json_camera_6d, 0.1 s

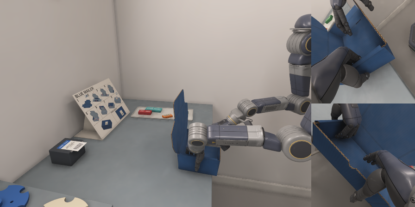R 291 205 981, -11 93 35, -99 -11 -3, 96, tips 15 -12 123, 21 105 124, 4 106 125, -12 107 122, -28 105 102. L 178 277 867, -8 95 31, -28 28 -92, 4, tips 18 -36 123, 22 -54 126, 6 -55 126, -12 -60 120, -27 -59 108. Base. Camera 1388, -3 -94 -35
{"right": {"position": [0.291, 0.205, 0.981], "rotation": [-0.006, 0.351, -0.936, -0.994, -0.105, -0.034], "gripper": 0.096, "thumb": [0.015, -0.012, 0.123], "index": [0.021, 0.105, 0.124], "middle": [0.004, 0.106, 0.125], "ring": [-0.012, 0.107, 0.122], "little": [-0.028, 0.105, 0.102]}, "left": {"position": [0.178, 0.277, 0.867], "rotation": [0.958, 0.158, -0.239, -0.276, 0.276, -0.921], "gripper": 0.004, "thumb": [0.018, -0.036, 0.123], "index": [0.022, -0.054, 0.126], "middle": [0.006, -0.055, 0.126], "ring": [-0.012, -0.060, 0.120], "little": [-0.027, -0.059, 0.108]}, "base": [0.000, 0.000, 0.000]}

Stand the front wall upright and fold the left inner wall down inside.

{"right": {"position": [0.288, 0.225, 0.989], "rotation": [-0.005, 0.350, -0.937, -0.994, -0.107, -0.034], "gripper": 0.096, "thumb": [0.015, -0.012, 0.123], "index": [0.021, 0.106, 0.124], "middle": [0.004, 0.106, 0.124], "ring": [-0.013, 0.106, 0.122], "little": [-0.028, 0.105, 0.102]}, "left": {"position": [0.179, 0.282, 0.868], "rotation": [0.958, 0.151, -0.242, -0.276, 0.271, -0.922], "gripper": 0.000, "thumb": [0.019, -0.065, 0.109], "index": [0.019, -0.034, 0.116], "middle": [0.005, -0.041, 0.120], "ring": [-0.012, -0.059, 0.120], "little": [-0.027, -0.059, 0.109]}, "base": [0.000, 0.000, 0.000]}
